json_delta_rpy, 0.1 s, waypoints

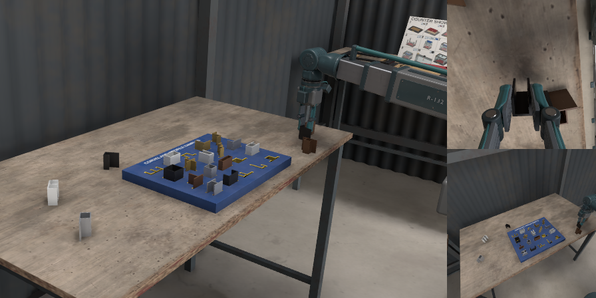R 638 -77 916, 0 0 -100, -98 21 0, 20. Base. Camera -9 1518 1465, 48 -80 -36, -84 -54 6

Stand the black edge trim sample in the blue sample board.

{"arm": {"position": {"x": 0.1, "y": -0.1, "z": 35.8}, "grip": 0.00}}
